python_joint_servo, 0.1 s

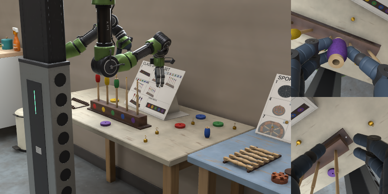R joints 10 -8 119 32 -92 124, 428 -227 234, -4 -4 -100, -60 -80 6, 41, tips 0 -29 145, 12 28 147, -12 28 147. L joints -35 -3 128 18 -91 136, 395 -11 318, 18 10 -98, 17 -98 -7, 18, tips 0 17 145, 12 -19 146, -12 -17 146. Torso joints 773. Base. Camera -1171 -1645 740, 70 66 -26, 69 -73 0
right.servo_j([0.167, -0.144, 2.069, 0.561, -1.597, 2.164])
right.gripper.move(0.041)
right.move_thumb(0.000, -0.029, 0.145)
right.move_index(0.012, 0.028, 0.147)
right.move_middle(-0.012, 0.028, 0.147)
left.servo_j([-0.615, -0.060, 2.234, 0.316, -1.587, 2.377])
left.gripper.move(0.018)
left.move_thumb(0.000, 0.017, 0.145)
left.move_index(0.012, -0.019, 0.146)
left.move_middle(-0.012, -0.017, 0.146)
torso.move(0.773)
base.move(0.000, 0.000, 0.000)

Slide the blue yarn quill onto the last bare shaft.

right.servo_j([0.345, -0.101, 1.958, 0.590, -1.595, 2.029])
right.move_thumb(0.000, -0.030, 0.145)
right.move_index(0.012, 0.029, 0.147)
left.servo_j([-0.765, 0.019, 2.156, 0.277, -1.572, 2.588])
left.gripper.move(0.003)
left.move_thumb(0.000, 0.004, 0.141)
left.move_index(0.012, -0.008, 0.142)
left.move_middle(-0.012, -0.006, 0.142)
